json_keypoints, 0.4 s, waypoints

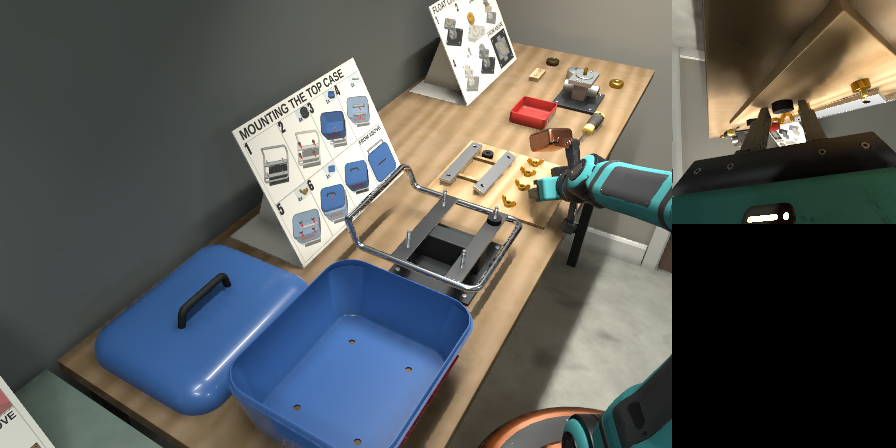R 344 -431 16, 49 -60 -63, 77 63 0, 39. Camera 164 787 786, 41 -69 -60, -86 -51 0
{"arm": {"points": [284.7, -359.4, 91.8, 321.1, -450.1, 16.2, 366.8, -412.6, 16.3]}}

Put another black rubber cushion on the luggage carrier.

{"arm": {"points": [284.8, -359.5, 91.6, 329.3, -443.5, 16.0, 358.8, -419.3, 16.0]}}
